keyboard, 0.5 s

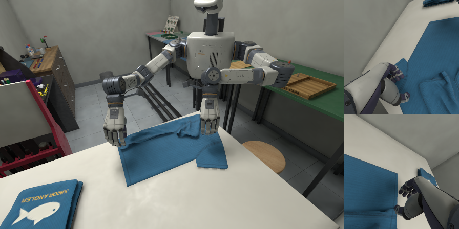R -225 474 500, 0 100 0, 4 0 -100, 32, tips 15 23 124, 21 70 125, 4 70 125, -13 71 122, -27 72 110. L 121 481 564, 1 100 8, 12 -8 99, 42, tips 15 -18 125, 21 -75 126, 4 -75 125, -12 -75 122, -28 -78 110. Base. Camera 1362, -3 58 81, 100 5 0

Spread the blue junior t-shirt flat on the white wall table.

L> d16 r5 s27 k4 e2
